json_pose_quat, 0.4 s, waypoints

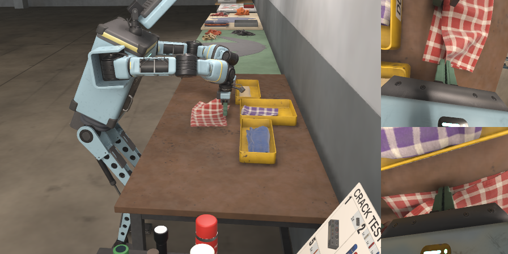R 561 -23 14, 0 0 -100, -2 -100 0, 2. L 532 132 61, -21 -34 -92, -98 6 20, 2. Base. Camera 617 -1960 701, -11 92 -37, 99 12 -1
{"right": {"position": [0.561, -0.023, 0.014], "rotation": [0.002, -1.000, 0.008, 0.002], "gripper": 0.002}, "left": {"position": [0.532, 0.132, 0.061], "rotation": [0.197, 0.685, -0.700, 0.047], "gripper": 0.002}, "base": [0.000, 0.000, 0.000]}

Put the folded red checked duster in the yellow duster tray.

{"right": {"position": [0.561, -0.024, 0.010], "rotation": [0.001, -1.000, 0.007, 0.002], "gripper": 0.003}, "left": {"position": [0.557, 0.130, 0.035], "rotation": [0.185, 0.674, -0.715, 0.015], "gripper": 0.000}}
